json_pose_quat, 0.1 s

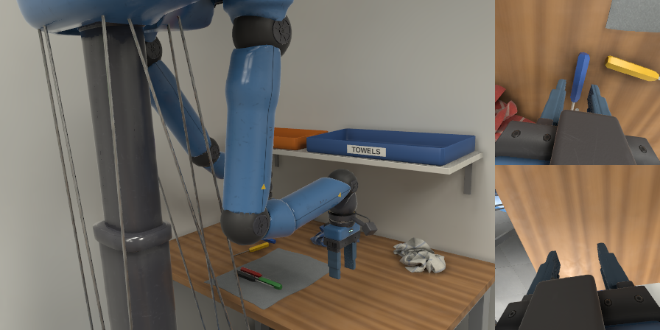R 330 -230 122, 0 0 -100, 100 0 0, 59. L 573 266 37, 0 0 -100, -100 3 0, 36. Camera -565 -805 623, 69 69 -20, 70 -71 -5
{"right": {"position": [0.330, -0.230, 0.122], "rotation": [0.000, -0.708, -0.707, -0.001], "gripper": 0.059}, "left": {"position": [0.573, 0.266, 0.037], "rotation": [0.001, -0.695, 0.719, 0.000], "gripper": 0.036}}

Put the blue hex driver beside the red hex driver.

{"left": {"position": [0.573, 0.266, 0.036]}}
